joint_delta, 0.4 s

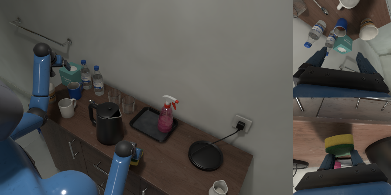R joints -20 8 117 -3 -93 4, 542 -61 52, 51 13 -85, -26 97 0, 47. L joints 29 48 95 0 -110 6, 635 527 275, 48 27 -84, -57 82 -6, 94. Torso joints 581. Camera -27 -469 1059, 63 39 -67, 55 -83 4

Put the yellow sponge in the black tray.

R496503503500494502498 L500499501500500500500
